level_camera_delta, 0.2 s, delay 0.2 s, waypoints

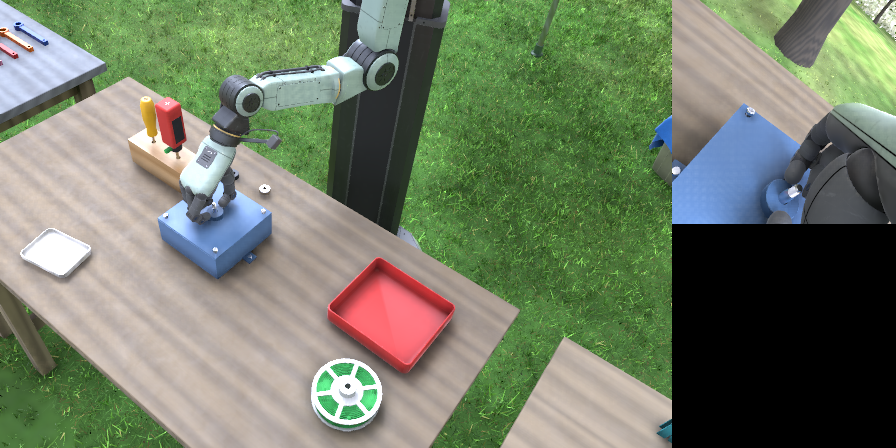R -194 947 875, 0 100 0, -60 0 -80, 17, tips 22 30 128, 23 79 130, 8 52 88, -14 48 78. Camera 1021, 6 74 67, 100 -7 0

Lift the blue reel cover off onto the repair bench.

R500498500500500500496t501502499i501495499m500500497r500501497
